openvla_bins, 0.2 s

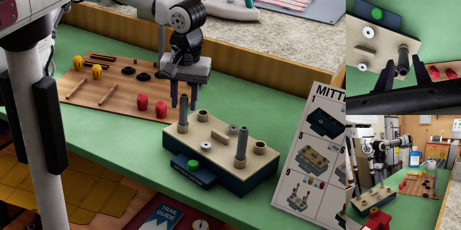R 27 -28 1159, -2 83 56, -98 -14 17, 35. Base. Camera 768, 2 -83 -56

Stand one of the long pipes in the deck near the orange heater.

129 101 119 128 128 128 81 128 128 128
